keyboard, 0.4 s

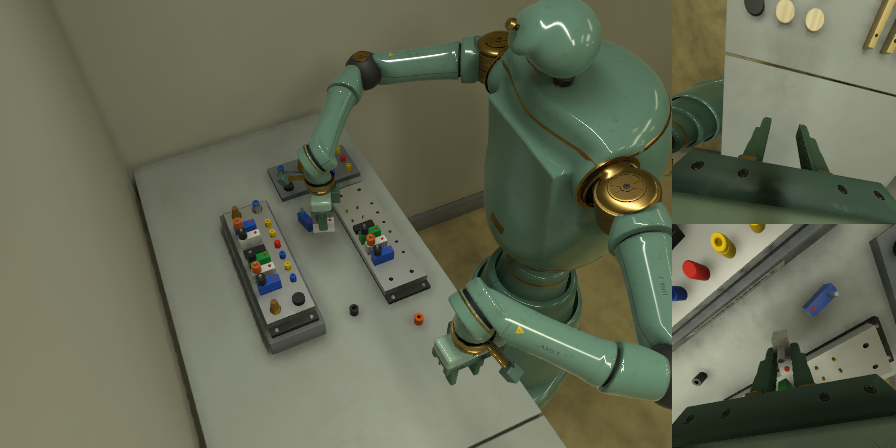R -87 1030 910, -1 100 0, -4 0 100, 19. L 174 938 460, 0 100 0, -92 0 -39, 36. Camera 1920, -4 75 66, 100 5 0

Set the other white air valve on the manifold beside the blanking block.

R> d57 r5 w37 q13 x19
